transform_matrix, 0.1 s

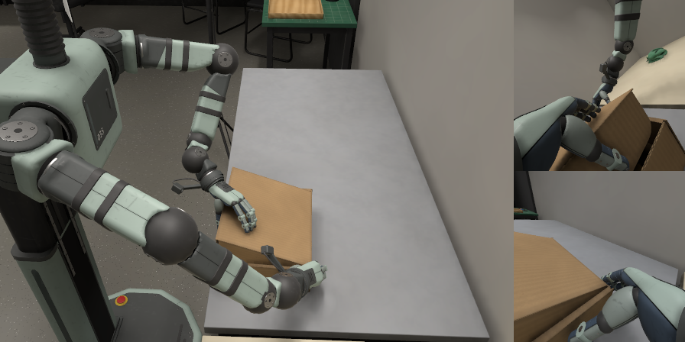R 569 -114 852, -26 60 -76, 92 38 -1, 81, tips 13 -11 103, 18 82 106, 3 89 105, -11 90 102. L 406 -35 912, 20 -47 -86, -82 40 -41, 79, tips 13 7 104, 18 -84 105, 3 -84 106, -11 -85 102. Base. Camera 505 -791 1702, -4 78 -63, 100 5 0
right matrix: -0.288 0.923 -0.255 0.569 0.700 0.385 0.601 -0.114 0.653 -0.006 -0.757 0.852; gripper: 0.081; thumb: 0.013 -0.011 0.103; index: 0.018 0.082 0.106; middle: 0.003 0.089 0.105; ring: -0.011 0.090 0.102
left matrix: -0.540 -0.817 0.201 0.406 -0.786 0.404 -0.468 -0.035 0.302 -0.411 -0.860 0.912; gripper: 0.079; thumb: 0.013 0.007 0.104; index: 0.018 -0.084 0.105; middle: 0.003 -0.084 0.106; ring: -0.011 -0.085 0.102
base: 0.000 0.000 0.000

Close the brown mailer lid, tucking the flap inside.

right matrix: -0.291 0.920 -0.263 0.567 0.698 0.392 0.600 -0.113 0.655 -0.009 -0.756 0.851; gripper: 0.080; thumb: 0.013 -0.011 0.104; index: 0.018 0.075 0.107
left matrix: -0.545 -0.810 0.215 0.408 -0.785 0.403 -0.470 -0.036 0.294 -0.425 -0.856 0.905; gripper: 0.063; thumb: 0.010 0.002 0.105; middle: 0.003 -0.085 0.106
